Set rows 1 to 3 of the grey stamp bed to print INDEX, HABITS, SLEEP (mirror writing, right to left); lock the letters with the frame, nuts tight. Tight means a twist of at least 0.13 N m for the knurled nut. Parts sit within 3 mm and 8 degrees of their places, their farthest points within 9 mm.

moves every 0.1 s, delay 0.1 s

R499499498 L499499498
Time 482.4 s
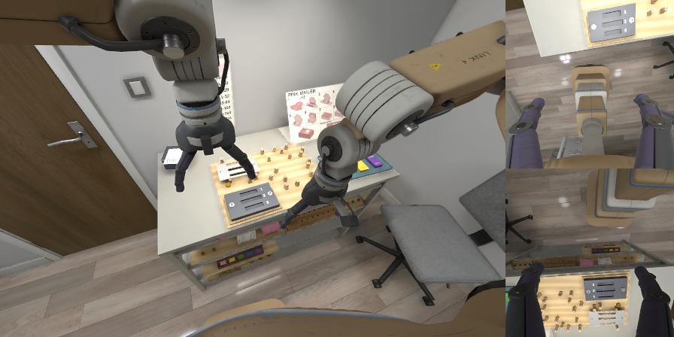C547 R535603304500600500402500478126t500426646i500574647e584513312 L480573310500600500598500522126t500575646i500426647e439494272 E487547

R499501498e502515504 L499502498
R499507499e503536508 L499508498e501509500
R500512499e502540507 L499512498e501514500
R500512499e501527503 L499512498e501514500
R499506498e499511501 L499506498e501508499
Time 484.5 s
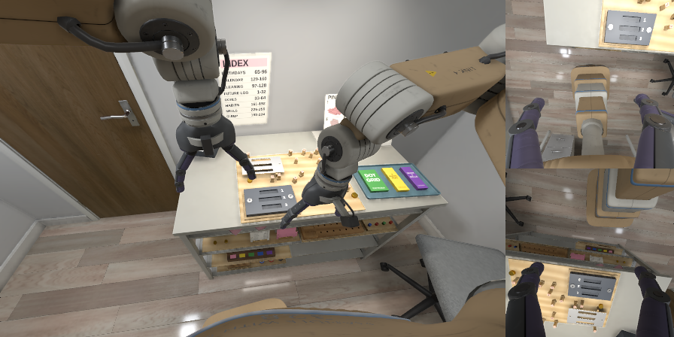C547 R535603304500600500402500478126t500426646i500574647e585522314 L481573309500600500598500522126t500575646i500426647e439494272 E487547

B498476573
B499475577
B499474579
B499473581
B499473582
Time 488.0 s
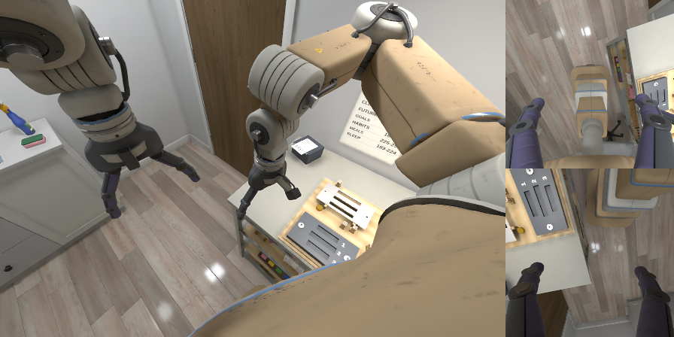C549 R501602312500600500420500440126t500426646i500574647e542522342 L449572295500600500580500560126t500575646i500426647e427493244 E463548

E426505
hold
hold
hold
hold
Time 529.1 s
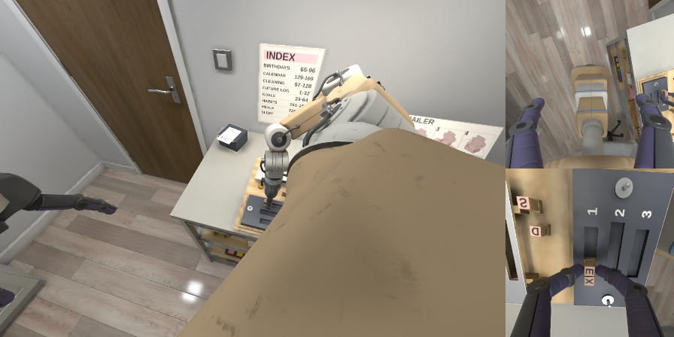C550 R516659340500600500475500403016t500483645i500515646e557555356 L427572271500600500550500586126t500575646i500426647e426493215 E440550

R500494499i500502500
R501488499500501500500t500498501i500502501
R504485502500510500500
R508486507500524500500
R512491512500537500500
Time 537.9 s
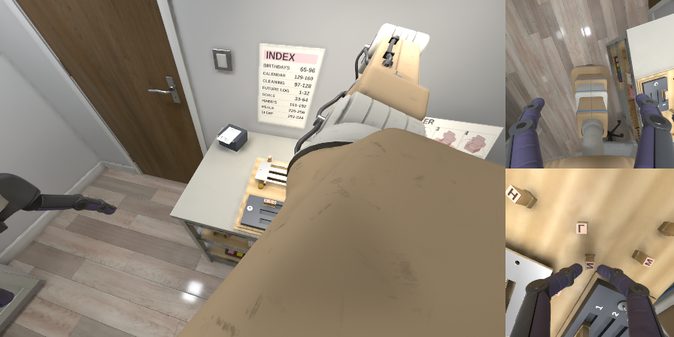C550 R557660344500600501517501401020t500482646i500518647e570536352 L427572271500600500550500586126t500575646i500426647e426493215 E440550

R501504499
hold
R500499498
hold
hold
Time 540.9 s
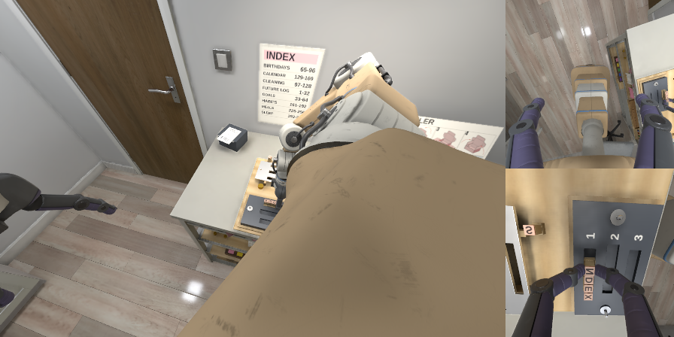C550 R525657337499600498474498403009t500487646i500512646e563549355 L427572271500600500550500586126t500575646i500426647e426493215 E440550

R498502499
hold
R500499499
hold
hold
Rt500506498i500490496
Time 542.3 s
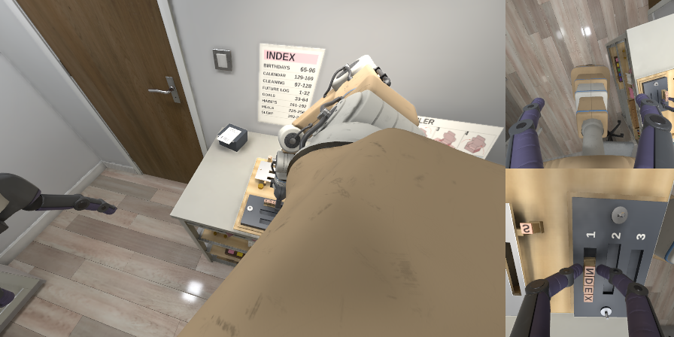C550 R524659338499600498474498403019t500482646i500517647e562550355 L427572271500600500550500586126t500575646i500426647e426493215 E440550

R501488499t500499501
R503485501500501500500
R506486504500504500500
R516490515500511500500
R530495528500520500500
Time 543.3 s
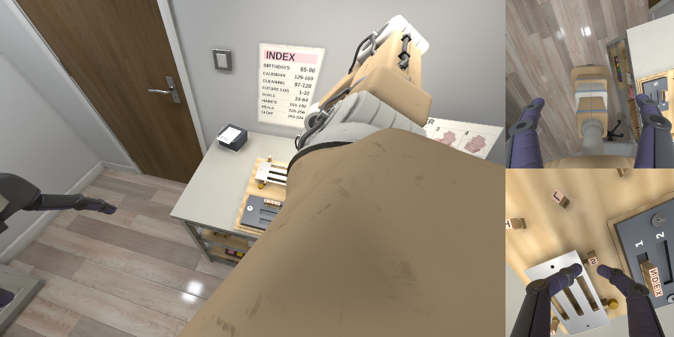C550 R548653361499600498426498432021t500481647i500518647e571531352 L427572271500600500550500586126t500575646i500426647e426493215 E440550

R546504543501530499500
R545505542501530500500
R543505540501529499500
R534504531501523499500
R522503520501515499500
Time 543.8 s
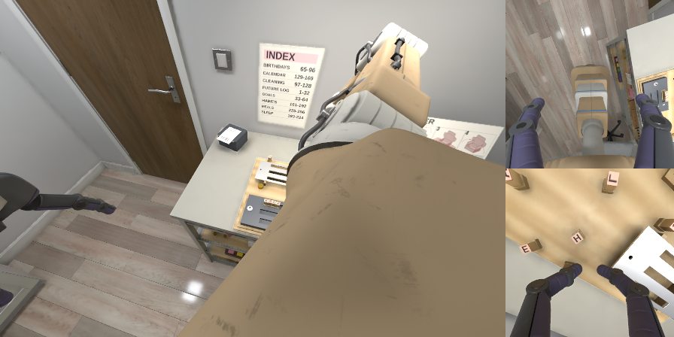C550 R572656384499600499402499482021t500481647i500518647e569538353 L426572271500600500550500586126t500575646i500426647e426493215 E440550

R511501509501507499500
hold
R501498499501500500500
hold
hold
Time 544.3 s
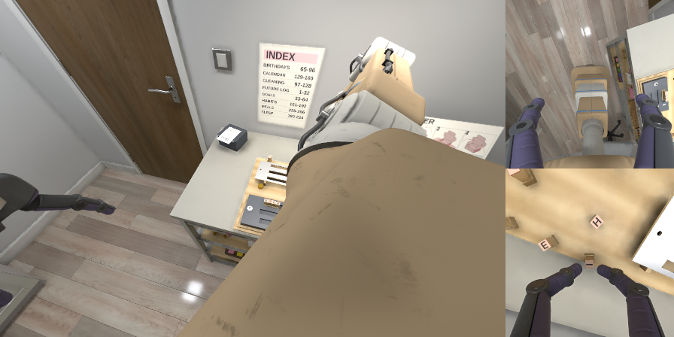C550 R577657388500600500400500491021t500481647i500518647e569540353 L426572271500600500550500586126t500575646i500426647e426493214 E440550

R500501498
R500505498
R501507498
R501508499
R500507499
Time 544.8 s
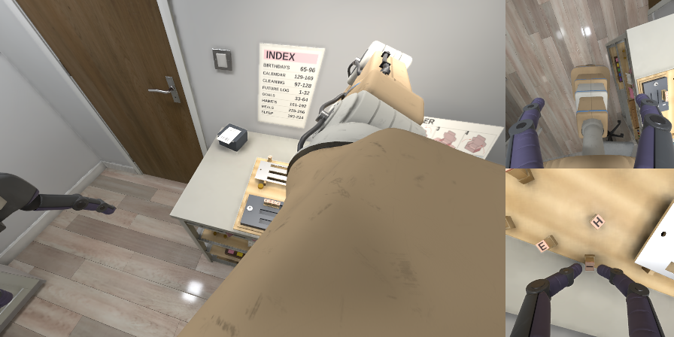C550 R577660388500600500400500491021t500481647i500518647e568544353 L426572271500600500550500586126t500575646i500426647e426493214 E440550

R500504499
R500501498
hold
R501498498
hold
hold
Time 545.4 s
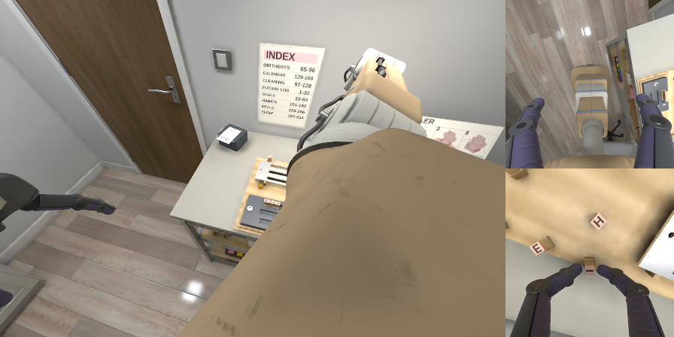C550 R577662388500600500400500491021t500481647i500518647e567545353 L426572271500600500550500586126t500575646i500426647e426493214 E440550

hold
Rt500506500i500494500
R500499498
Rt500506500
R500498498500499500500t500506500i500494500
R496491494500497500500t500505498i500492497
R490484488500493500500t500510495i500485493
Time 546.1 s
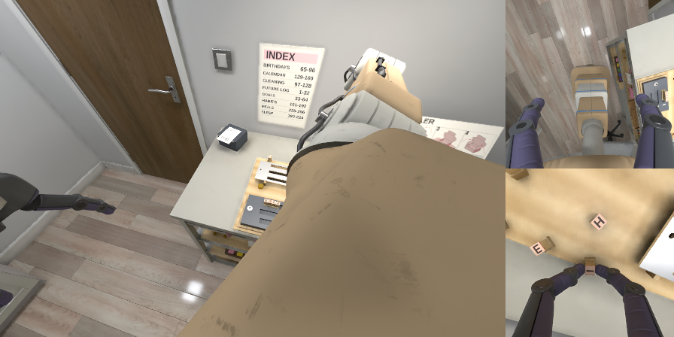C550 R577662388500600500400500491011t500487647i500514648e567545353 L426572271500600500550500586126t500575646i500426647e426493215 E440550

R479476476500485500500t500513493i500479489
R468472464500477500500
R462480456500472500500t500514494i500480491
R460492453500470500500
R459497453499469501500
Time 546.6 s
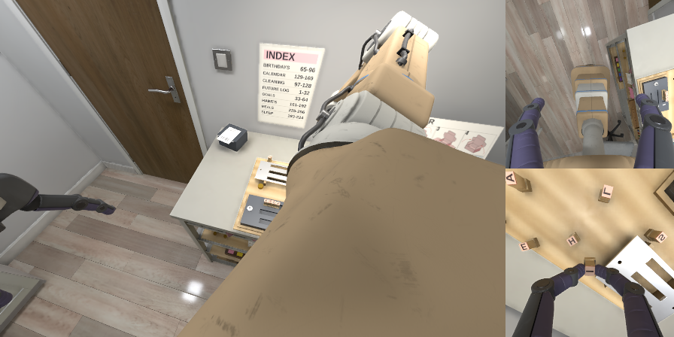C550 R561652372501600501411501454008t500488646i500512646e571529351 L426572271500600500550500586126t500575646i500426647e426493215 E440550

R458499452499469501500
R458501452499469500500
R459502453499470500500
R461503456500472500500
R464505460500474500500
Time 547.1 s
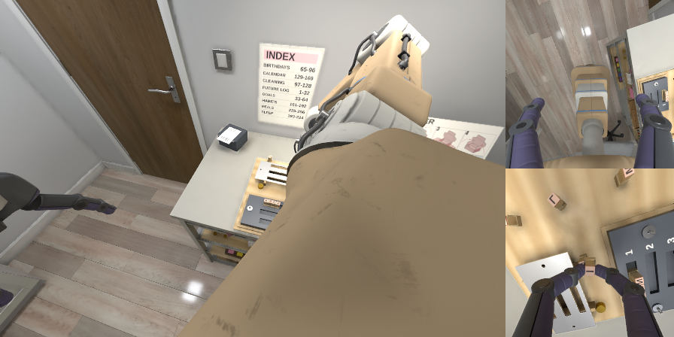C550 R539653347500600500452500412008t500488646i500512647e568537354 L427572271500600500550500586126t500575646i500426647e426493215 E440550

R475504472499481500500
R486502483499489500500
R495500492
hold
hold
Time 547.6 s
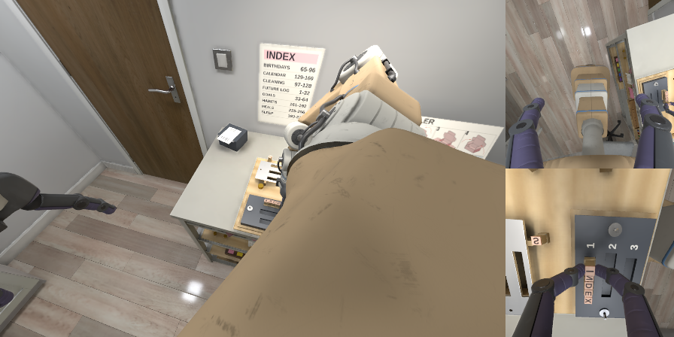C550 R529654336500600500474500403008t500488646i500512647e565546355 L427572271500600500550500586126t500575646i500426647e426493215 E440550

hold
R499500500500499501500
R498500501499499502500
R500501500
R500501499499500500500
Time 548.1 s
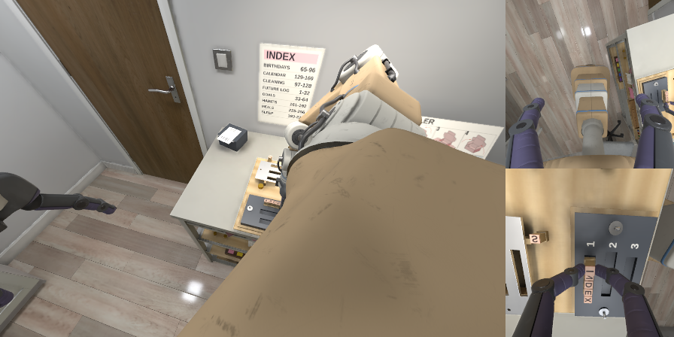C550 R528655337499600499475498403008t500488646i500512647e565545355 L427572271500600500550500586126t500575646i500426647e426493215 E440550

R500502498
R500503498
R500504499
R500503499
R500502499
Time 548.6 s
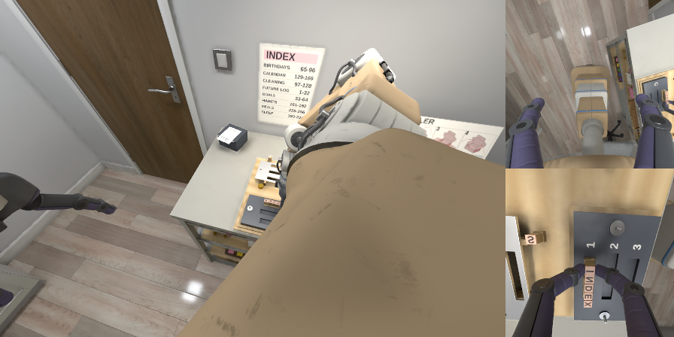C550 R528658337499600498475498403008t500488646i500512647e564547355 L427572271500600500550500586126t500575646i500426647e426493215 E440550

R499501499
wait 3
Rt500507497i500490496
Rt500499500i500499500
Rt500498500i500502500
Rt500496500i500504500
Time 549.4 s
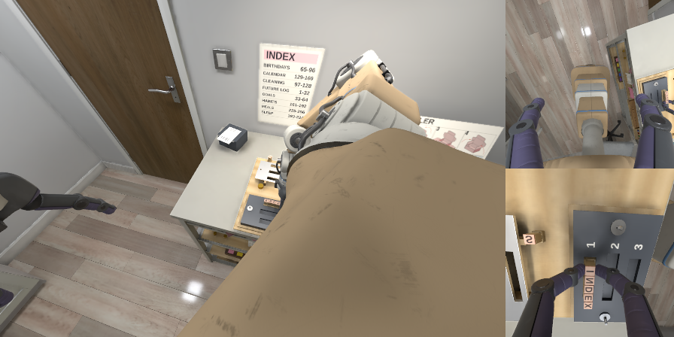C550 R528658337499600498475498403011t500486646i500513647e564548355 L427572271500600500550500586126t500575646i500426647e426493215 E440550

Rt500495500i500505500
hold
R501499498
hold
R500496499
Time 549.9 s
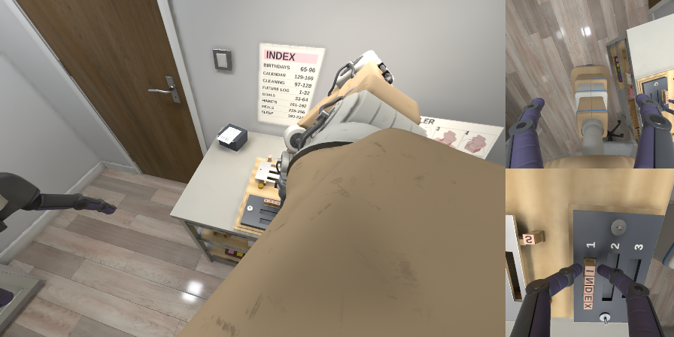C550 R528658337499600498475498403021t500481646i500519647e564548355 L427572271500600500550500586126t500575646i500426647e426493215 E440550

R500491499
R501488499501498500500
R502489500501495500500
R505492506500485500500
R509496512500471500500
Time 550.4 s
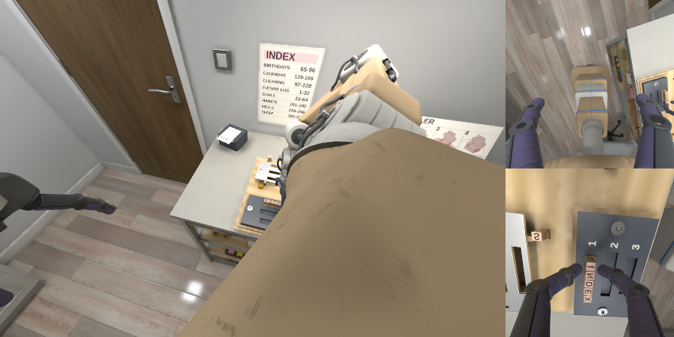C550 R528654337499600499481498402022t500481646i500519647e565545355 L427572271500600500550500586126t500575646i500426647e426493215 E440550

R513499517501459501500
R515500518501453501500
R516501519501450500500
R517502519501449500500
R517503518501451500500
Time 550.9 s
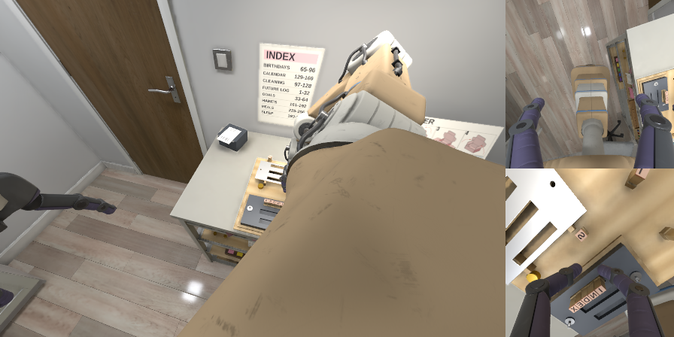C550 R536655348500600499559499419022t500481646i500519647e567539354 L427572271500600500550500586126t500575646i500426647e426493215 E440550

R516503517501454500500
R513502514501463500500
R508501507501477500500
R504500502501488500500
R501499500
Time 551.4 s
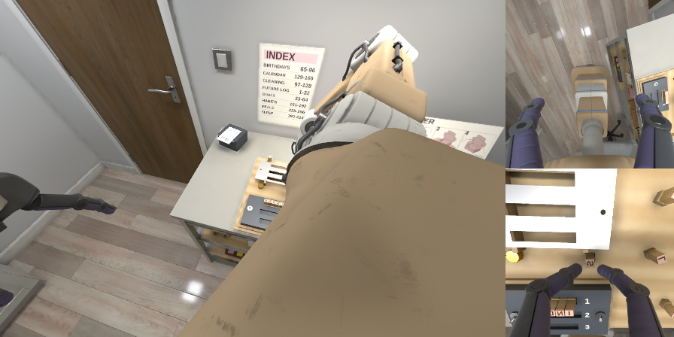C550 R542657355500600500596500472022t500481646i500519647e568537354 L427572271500600500550500586126t500575646i500426647e426493215 E440550

hold
hold
hold
R500501498500499500500
R501505498
R501508498500499500500
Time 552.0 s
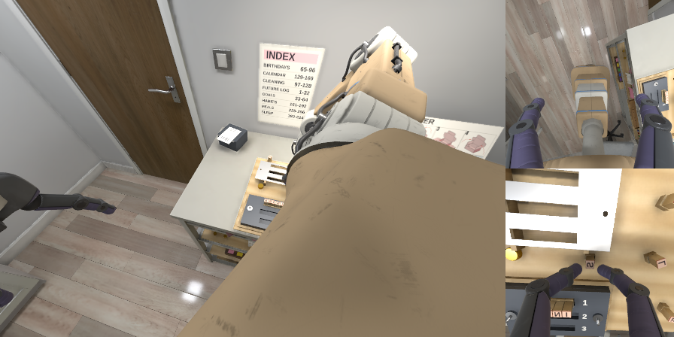C550 R542658355500600500597500475022t500481646i500519647e568537354 L427572271500600500550500586126t500575646i500426647e426493215 E440550

R500508498
R500507499
R501504499
R501501499
hold
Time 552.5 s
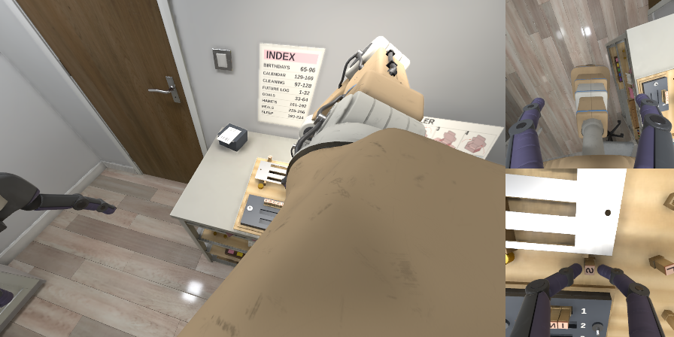C550 R543662355500600500597500475022t500481646i500519647e567541354 L427572271500600500550500586126t500575646i500426647e426493215 E440550

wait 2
R500499498t500506500i500494500
hold
Rt500506500i500494500
R499498498500501500500t500506500i500494500
R495491497500505500500t500504499i500494498
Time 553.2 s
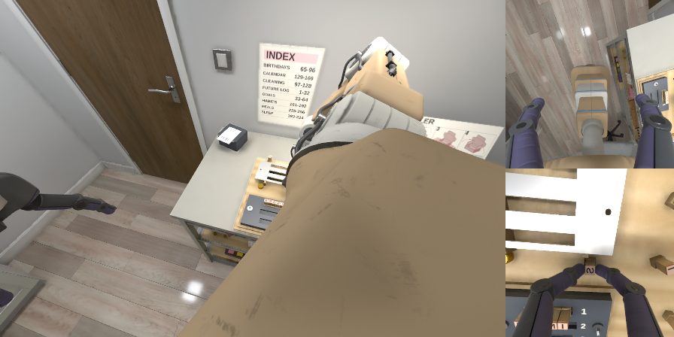C550 R542662355500600500597500475012t500486647i500514648e567541354 L427572271500600500550500586126t500575646i500426647e426493215 E440550

R489482495500513500500t500508496i500487494
R477469488500528500500t500512494i500480490
R466461481500542500500t500513493i500480490
R460467477500551500500t500514494i500480491
R460480474500554500500
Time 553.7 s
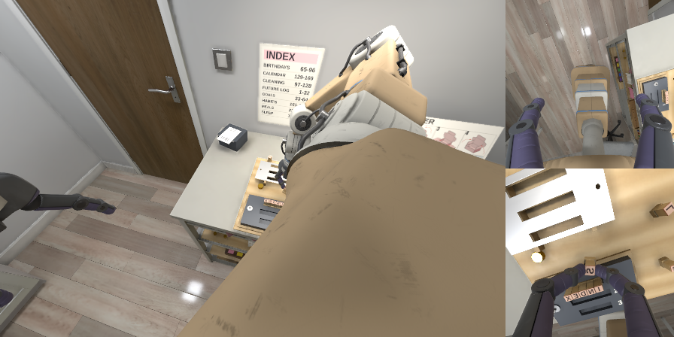C550 R530649349500600500573500432009t500488646i500513647e567537354 L427572271500600500550500586126t500575646i500426647e426493215 E440550

R461490470500555500500
R463498468500554500500
R469509470499548500500
R478518476499536500500
R488519484500522499500
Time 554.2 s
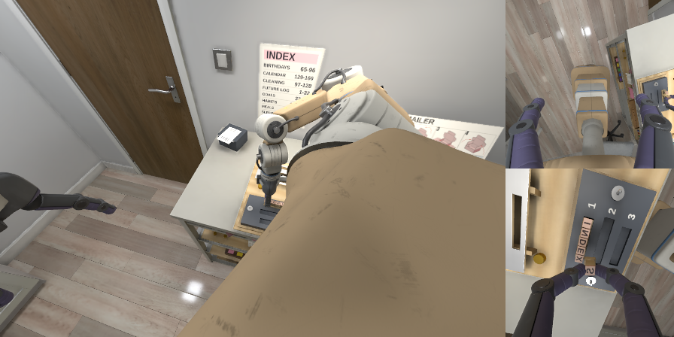C550 R511649335499600500488500401008t500488646i500513647e556555357 L427572271500600500550500586126t500575646i500426647e426493215 E440550

R497515492501509499500
R500508497
hold
hold
hold
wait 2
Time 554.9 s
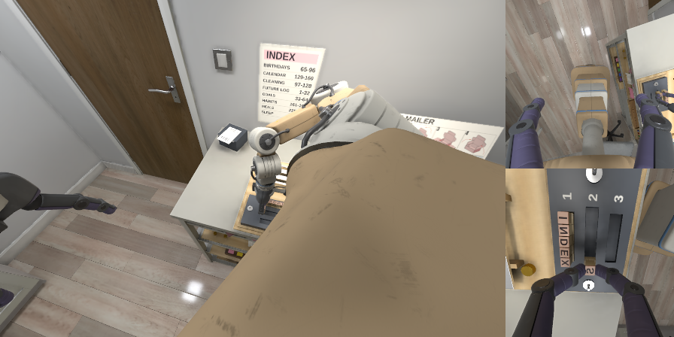C550 R509654332500600500474500403008t500488646i500513647e551564355 L427572271500600500550500586126t500575646i500426647e426493215 E440550

hold
R500498498
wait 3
R500499500499500501500
R499501500498499501500
R499503499
R500504499
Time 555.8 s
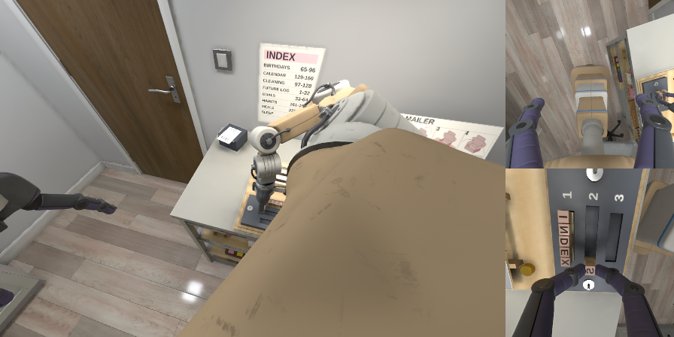C550 R509655332499600499475498403008t500488646i500513647e552563355 L427572271500600500550500586126t500575646i500426647e426493215 E440550

R500504499
R500504499
R499502499
R499501499
R499500499
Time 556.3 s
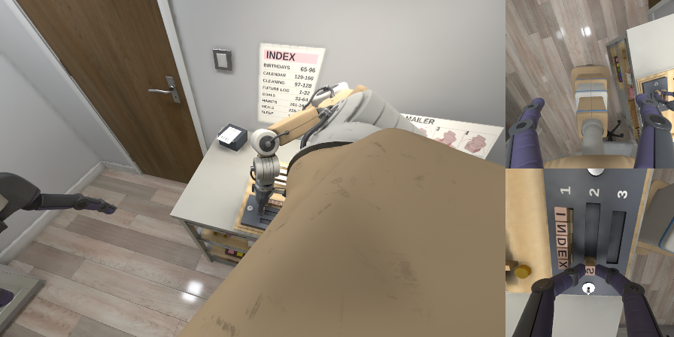C550 R508658332499600498475498403008t500488646i500513647e552564355 L427572271500600500550500586126t500575646i500426647e426493215 E440550

hold
hold
Rt500507497i500489496
Rt500500499i500499500
Rt500498500i500502500
Rt500496500i500504500
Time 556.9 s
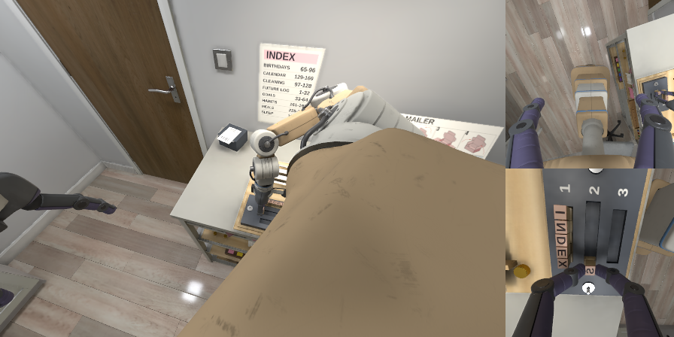C550 R508658332499600498475498403010t500487646i500513647e552565355 L427572271500600500550500586126t500575646i500426647e426493215 E440550

Rt500495500i500505499
hold
hold
Ri500501500
R501495498
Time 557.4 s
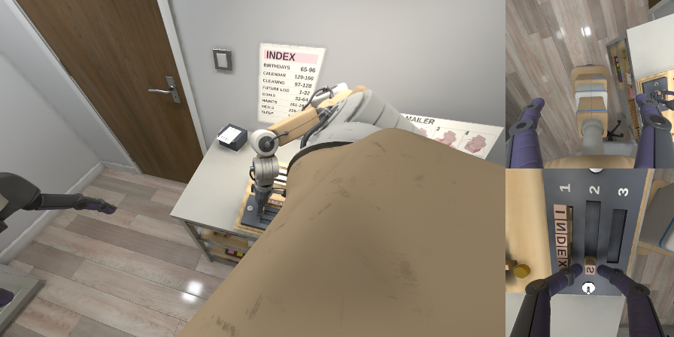C550 R508658332499600498475498403021t500481646i500518646e552565355 L427572271500600500550500586126t500575646i500426647e426493215 E440550

R501489498
R501485502500502500500
R501486508500507500500
R504490521500517500500
R507495539500530500500
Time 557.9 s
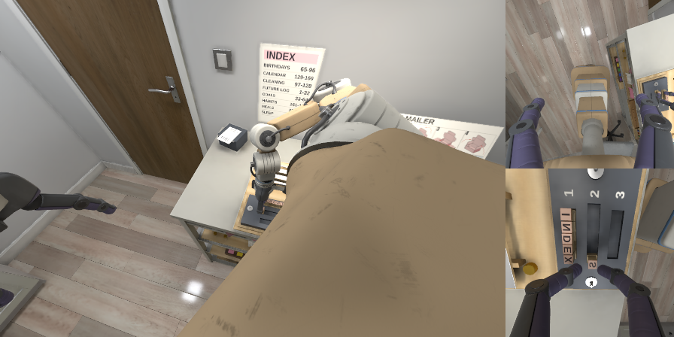C550 R508653334499600498471498404021t500481646i500519646e553561356 L427572271500600500550500586126t500575646i500426647e426493215 E440550

R510498553500540499500
R511499559500544499500
R511499561500546500500
R511500561501547500500
R511501561501547499500
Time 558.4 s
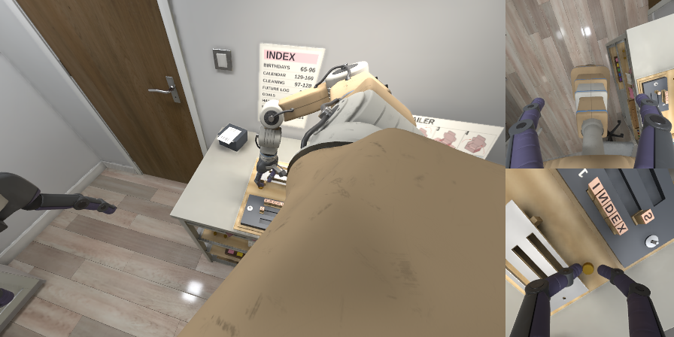C550 R513653362499600498415498448021t500481646i500519646e558552357 L427572271500600500550500586126t500575646i500426647e426493215 E440550

R512503562501547499500
R511505557501543499500
R509505546502536499500e470514504
R508505540502532499500e461511505
R506503530502524499500e460509504
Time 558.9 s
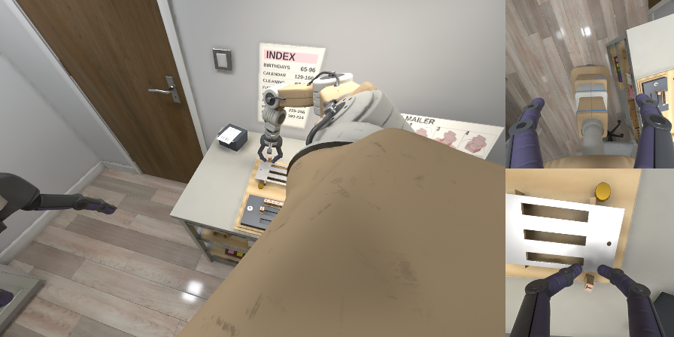C550 R519655394499600498404500528021t500481646i500519646e548558358 L427572271500600500550500586126t500575646i500426647e426493214 E440550

R504501519501515499500e461507501
R502499509501507499500e473504499
Re488502499
hold
R501498496501500500500
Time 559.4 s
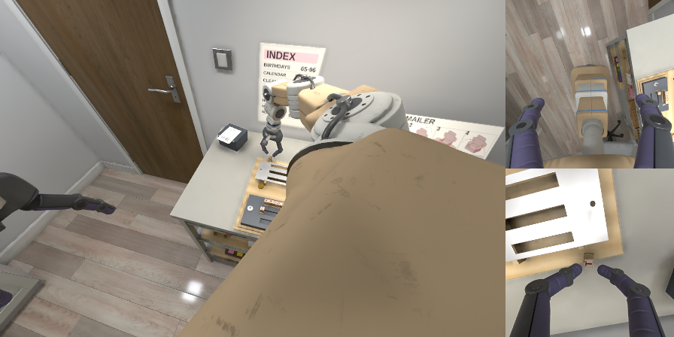C550 R521657404500600499415500552021t500481646i500519646e534561359 L427571271500600500550500586126t500575646i500426647e426492214 E440550

hold
R501498497
hold
hold
hold
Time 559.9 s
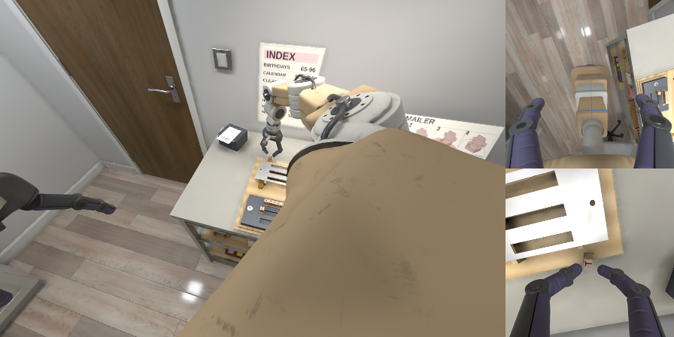C550 R521657404500600500415500552021t500481646i500519646e535561359 L427571271500600500550500586126t500575646i500426647e426492214 E440550

hold
R501500496
R501504495
R501507495
R501508496
R501506497e474509495
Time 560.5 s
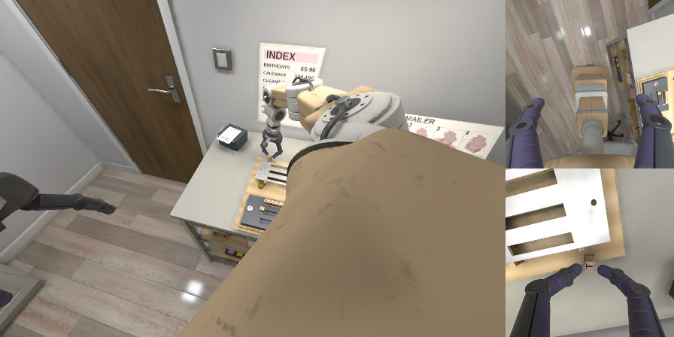C550 R521659404500600500415500552021t500481646i500519646e533562358 L427571271500600500550500586126t500575646i500426647e426492214 E440550

R500502497e477507495
R500499497
R501498496
hold
hold
